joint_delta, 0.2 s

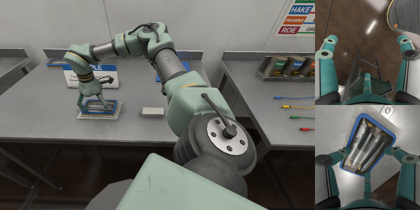R joints 102 51 -115 84 -107 89 68, 537 -372 47, 1 0 -100, -44 90 0, 87, tips 0 -52 147, 45 25 145, -43 25 146. L joints 108 23 68 110 27 121 91, 162 589 231, 0 0 -100, 0 -100 0, 142, tips 0 82 147, 71 -41 147, -71 -41 147. Torso joints 344. Base. Head -62 44. Camera 58 -70 523, 34 -64 -69, -88 -47 0

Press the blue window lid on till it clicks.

R486498498499498488505503t500501500i501502501m497502501 L500497499499498502502500 B500500500 E500500
